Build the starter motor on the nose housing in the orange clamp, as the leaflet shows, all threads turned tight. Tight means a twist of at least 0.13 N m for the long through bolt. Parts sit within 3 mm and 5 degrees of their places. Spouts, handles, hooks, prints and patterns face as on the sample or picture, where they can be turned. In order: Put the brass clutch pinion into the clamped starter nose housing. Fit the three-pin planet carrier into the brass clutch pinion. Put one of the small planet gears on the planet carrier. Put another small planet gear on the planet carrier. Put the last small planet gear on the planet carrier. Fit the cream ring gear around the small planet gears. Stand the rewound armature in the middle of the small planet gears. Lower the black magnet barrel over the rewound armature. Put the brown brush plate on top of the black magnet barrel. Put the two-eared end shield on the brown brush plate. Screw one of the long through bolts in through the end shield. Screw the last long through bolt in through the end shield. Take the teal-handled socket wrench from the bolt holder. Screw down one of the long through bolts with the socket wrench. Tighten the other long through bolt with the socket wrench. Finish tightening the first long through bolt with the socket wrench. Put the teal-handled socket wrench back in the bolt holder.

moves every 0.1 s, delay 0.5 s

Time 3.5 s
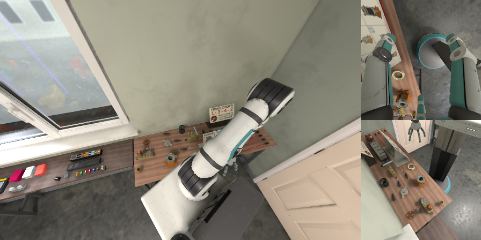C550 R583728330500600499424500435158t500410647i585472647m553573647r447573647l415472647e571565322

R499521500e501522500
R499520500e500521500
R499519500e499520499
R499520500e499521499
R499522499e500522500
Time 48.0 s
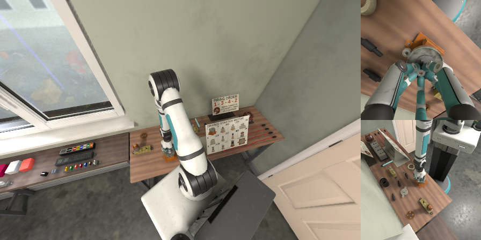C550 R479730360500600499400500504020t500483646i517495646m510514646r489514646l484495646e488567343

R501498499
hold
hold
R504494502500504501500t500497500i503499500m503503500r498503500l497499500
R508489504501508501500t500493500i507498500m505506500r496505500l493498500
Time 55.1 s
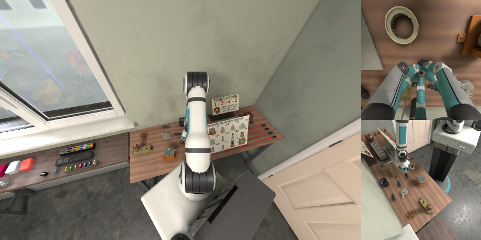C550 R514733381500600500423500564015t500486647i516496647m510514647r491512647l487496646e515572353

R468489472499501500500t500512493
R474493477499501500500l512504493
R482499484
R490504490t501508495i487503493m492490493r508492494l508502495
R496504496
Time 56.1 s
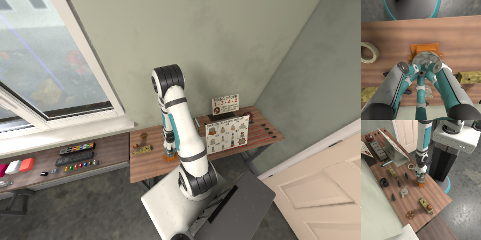C550 R484725355500600500425500566015t500485647i515495647m510513647r491513647l487496646e492562339

R501500501
hold
hold
hold
hold
hold
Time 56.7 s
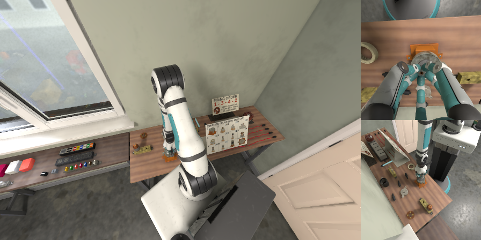C550 R484725355500600500424500566015t500485646i515495647m510514647r491513647l486495646e492562340

hold
R501500500500501500500
R501503499500503500500
R501505499500503501500
R501505499500502501500
R502505499
R502505499500501500500
R501505499
R500505499t501509496i486503492m493490493
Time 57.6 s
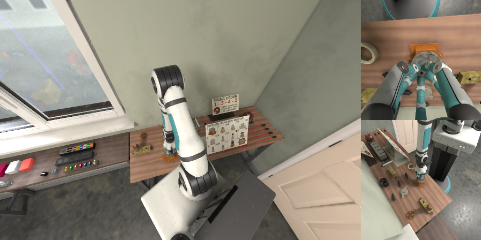C550 R484726356500600500426500568015t500485646i515495647m510514647r491513647l486495646e492563341

R501505499
hold
hold
hold
Ri487503493m493491494
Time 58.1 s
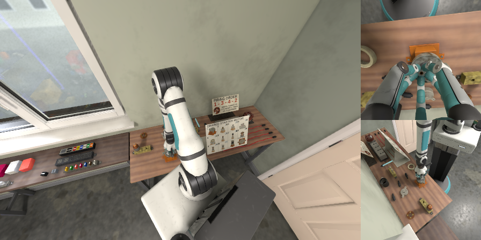C550 R484729355499600500428500569015t500485646i515495647m510514647r491513647l486495646e491566343

Rt500504498i494502497m497495497r504496497l504501498
R500499499t500499500i499500500m500499500r500500501l499500500
Ri501500500m500501500r500501500
Rt500499500m500501500r500501500l499500500
Ri501500499m500501499r500501499
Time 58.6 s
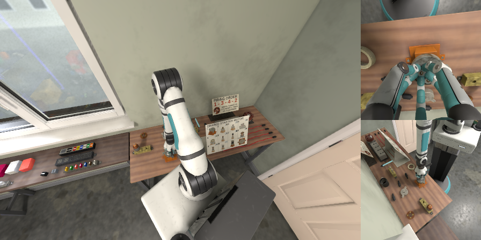C550 R484730355499600500428500569015t500485647i515495647m510513646r491513647l486495647e491567343

R501499500t500498499i501499499m501501499r499501499l499499499
R501497500t500494499i504498499m503504499r497504499l496498499
R501495500t500495500l496499500
R501492499t500497500i502499500m502502500r498502500
R501491499
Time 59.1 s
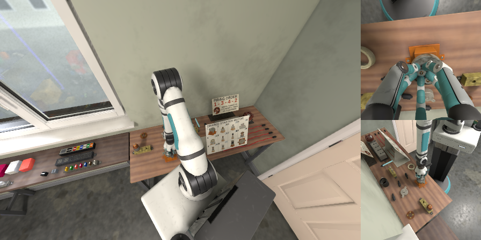C550 R484730355499600500428500569019t500483647i517495647m511515647r490514647l485495647e490566343

R501493499m499498501
hold
hold
hold
R502490503500501500500m500501500l499499500
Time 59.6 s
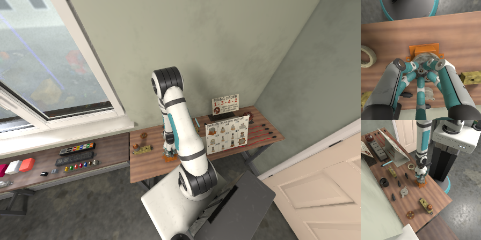C550 R484727355499600500428499569028t500479647i520493646m513518646r487517646l481494647e491564341

R503481507500502500500
R505479517501502500500
R507483526500503500500l499500500
R509489538500503500500r500501500
R511494546500503500500
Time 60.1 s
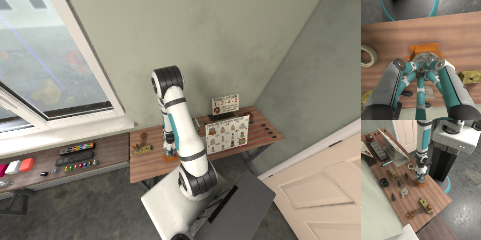C550 R484725356499600500428500569026t500479647i520493647m512517647r487517646l481494647e492562340

R513499551500503500500
R514502554500504500500
R516504554500504500500
R518504553500503499500
R521504552501503499500
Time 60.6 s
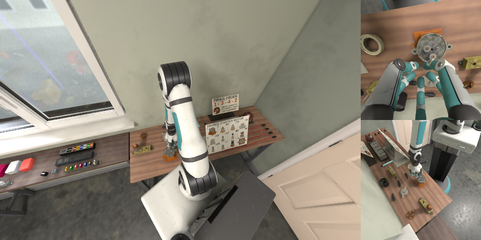C550 R488718372499600500431499573027t500479647i520493647m512518647r487517646l480493647e499559340

R523505551501504500500
R526505549501504500500
R528505548501504500500
R530504547501504500500
R532505545501503500500
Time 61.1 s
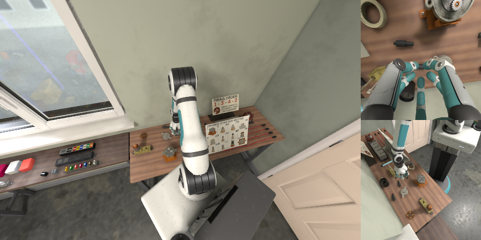C550 R496720401500600499436500577027t500479647i520493647m512518647r487518646l480493647e506569350

R533507543501503499500
R532511541500503499500
R528515536500504500500
R523519529501504500500
R517522521501503500500
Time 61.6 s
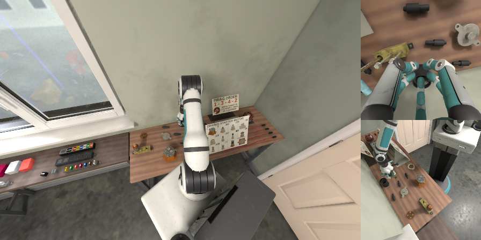C550 R511723427499600500442500581027t500479647i520493647m512518647r487518646l480493647e515584360

R512525515501503500500
R507523508501503499500
R503518503501502499500
R500509500501501500500
hold
